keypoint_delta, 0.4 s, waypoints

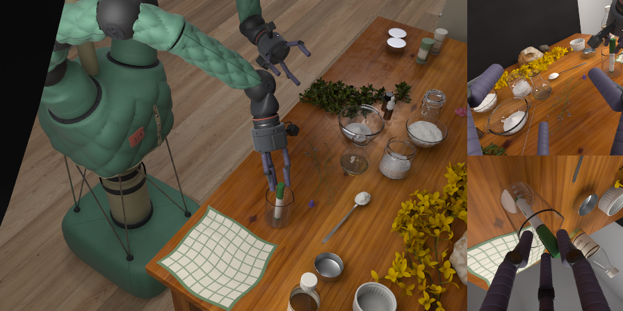R 111 897 769, 20 82 -53, 96 -28 -7, 34. L 176 801 1097, 48 7 -87, -86 -18 -49, 102. Camera 1023, 0 72 69, 100 0 0

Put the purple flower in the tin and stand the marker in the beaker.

R500496547525500497529466479 L500500500499500501499499501
